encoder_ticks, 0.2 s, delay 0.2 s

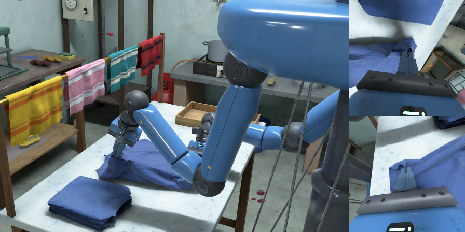R joints -44 32 58 52 -99 83, 321 257 42, -66 45 -60, 57 82 -1, 3. L joints 47 5 126 3 -108 -77, 379 514 123, 31 25 -92, 47 80 37, 3. Torso joints 641. Base. Camera -790 598 759, 90 -21 -39, -21 -98 5
1550,2407,2710,2645,916,2995,3,2579,2109,3479,2086,821,1172,3,641,0,0,2048

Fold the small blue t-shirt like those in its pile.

1550,2413,2705,2647,909,2996,0,2684,2120,3467,2178,797,1248,0,641,0,0,2048
